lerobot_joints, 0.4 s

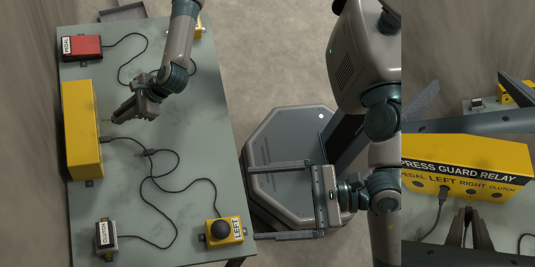R joints 89 10 -95 85 52 -75 -101, 782 41 61, 62 3 -78, 4 -100 0, 16. L joints 34 75 29 136 74 -83 -140, 494 461 465, 98 -8 -19, -6 -100 8, 128. Torso joints 641. Base. Camera 718 761 1539, -11 -40 -91, -99 12 7
{"right_j1.pos": 89.0, "right_j2.pos": 10.1, "right_j3.pos": -95.0, "right_j4.pos": 84.6, "right_j5.pos": 51.6, "right_j6.pos": -74.8, "right_j7.pos": -100.6, "right_grip.pos": 12, "left_j1.pos": 34.0, "left_j2.pos": 75.1, "left_j3.pos": 28.7, "left_j4.pos": 135.7, "left_j5.pos": 73.6, "left_j6.pos": -82.8, "left_j7.pos": -139.5, "left_grip.pos": 100, "t1.pos": 641.2, "forward.pos": 0.0, "left.pos": 0.0, "turn_left.pos": 0.0}

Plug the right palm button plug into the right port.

{"right_j1.pos": 88.7, "right_j2.pos": 8.3, "right_j3.pos": -94.6, "right_j4.pos": 77.7, "right_j5.pos": 52.5, "right_j6.pos": -71.8, "right_j7.pos": -105.0, "right_grip.pos": 0, "left_j1.pos": 34.0, "left_j2.pos": 75.1, "left_j3.pos": 28.6, "left_j4.pos": 135.7, "left_j5.pos": 73.6, "left_j6.pos": -82.8, "left_j7.pos": -139.6, "left_grip.pos": 100, "t1.pos": 641.2, "forward.pos": 0.2, "left.pos": 0.1, "turn_left.pos": 0.0}
